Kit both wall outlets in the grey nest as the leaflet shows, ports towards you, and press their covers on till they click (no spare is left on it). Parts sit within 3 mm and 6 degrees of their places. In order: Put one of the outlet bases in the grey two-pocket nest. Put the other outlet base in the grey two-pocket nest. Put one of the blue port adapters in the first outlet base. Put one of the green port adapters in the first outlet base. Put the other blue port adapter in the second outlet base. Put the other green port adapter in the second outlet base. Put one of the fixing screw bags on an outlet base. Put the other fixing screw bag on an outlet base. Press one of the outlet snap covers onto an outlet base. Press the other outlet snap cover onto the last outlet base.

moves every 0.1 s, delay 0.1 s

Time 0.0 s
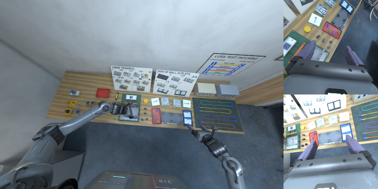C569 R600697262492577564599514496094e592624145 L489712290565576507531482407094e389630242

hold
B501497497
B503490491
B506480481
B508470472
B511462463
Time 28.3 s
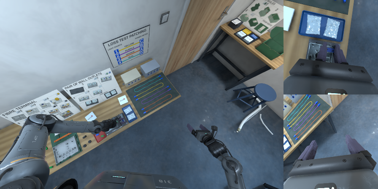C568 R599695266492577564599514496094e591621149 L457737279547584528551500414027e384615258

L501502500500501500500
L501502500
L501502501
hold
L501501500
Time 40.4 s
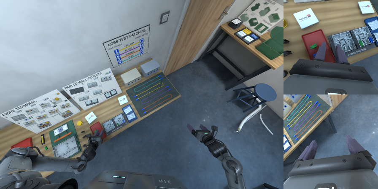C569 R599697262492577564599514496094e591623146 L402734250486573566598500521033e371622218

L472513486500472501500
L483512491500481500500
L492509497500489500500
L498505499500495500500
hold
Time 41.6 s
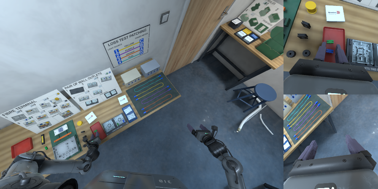C569 R598697262492577564599514496094e591623146 L394740246465573559586500551033e375627214

L502515501
L500511500
L499506500
hold
hold
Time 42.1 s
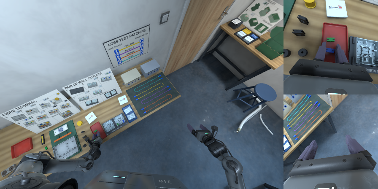C569 R599697262492577564599514496094e591623146 L394745246465573559586500552033e378630213

L501500500500500500482
hold
L500500500
hold
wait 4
L500493500
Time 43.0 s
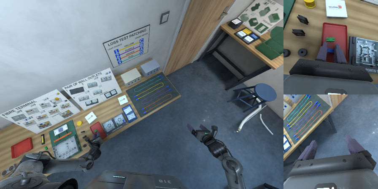C569 R599697262492577564599514496094e591623146 L394745246465573559586500552027e378630213

L502485501500502500500
L511481506499513500500
L522482511497524499500
L529486514497532499500e484480518
L531491515496536499500e486480521
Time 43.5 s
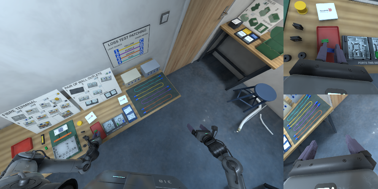C569 R599697262492577564599514496094e591623146 L401737249480575563596501529027e371623218

L533495515496538499500
L533497514496538500500
L534499513496538500500
L535501512495538501500
L533503512495537502500
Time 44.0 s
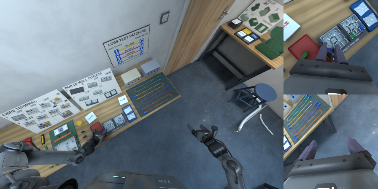C569 R599697262492577564599514496094e591623146 L419735257524580556592501460027e366613229

L532505512496536502500
L526507509497532502500e507495527
L519509506497525502500
L511508504498516501500
L505506501499509501500
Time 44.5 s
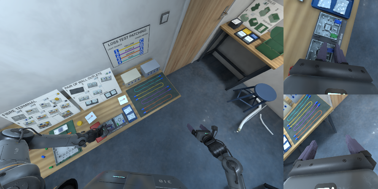C569 R599697263492577564599513496094e591623146 L433738262546583531555500417027e370611241

L501503500
hold
hold
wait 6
L500501500
hold
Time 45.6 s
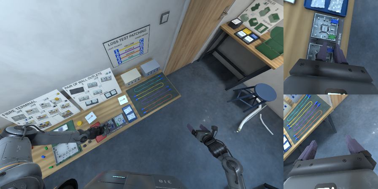C569 R599697262492577564599514496094e591623146 L433739262547584528551500414027e370612242

L501502500500499500500
hold
L501502500
hold
L501502501
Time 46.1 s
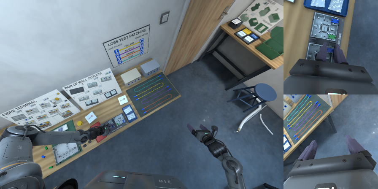C569 R599697262492577564599514496094e591623146 L434740262546584528552500415027e371613242

hold
L500502500500500499500
L500501500501500498500
L500501500502500496500
L500502500503500495500
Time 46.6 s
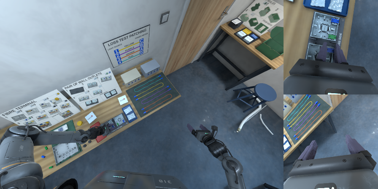C569 R599697262492577564599514496094e591623146 L434741262548583529552500415027e371614241

L500503500504500494500
L499503500505500493500
L499503499505500492500
L500502499503500495500
L500500501499500502500
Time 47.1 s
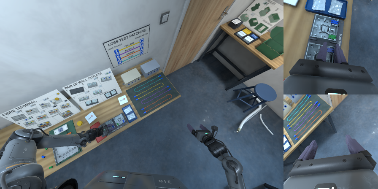C569 R599697262492577564599514496094e591623146 L433742262558574535552500414027e373618237

L500499501
hold
hold
hold
hold
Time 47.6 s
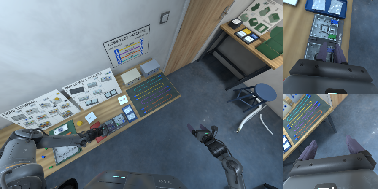C569 R599697262492577564599514496094e591623146 L433742262556576534552500414027e372617238

L500500500500500500510
L500500500500500500506
hold
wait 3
L500498500
L500491500
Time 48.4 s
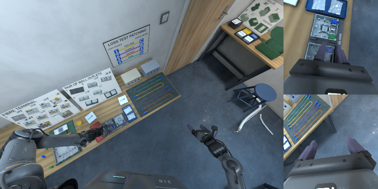C569 R599697262492577564599514496094e591623146 L433742262556576534552500414033e372617238

L496484499500496500500
L484481497500484500500
L472482495500472500500
L465487494501464500500
L464492495502461500500
